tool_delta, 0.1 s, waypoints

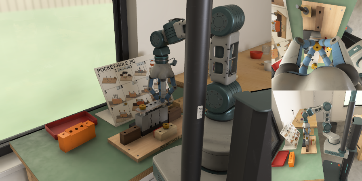R 101 465 1074, 1 100 0, 3 0 -100, 23, tips 0 -20 157, 22 0 157, 0 22 157, -20 0 157. Base. Camera 609, -1 37 93, 100 4 0

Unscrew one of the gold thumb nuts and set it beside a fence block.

R498501497500500462486t500510495i488499495m498489495r515500492 B500500499
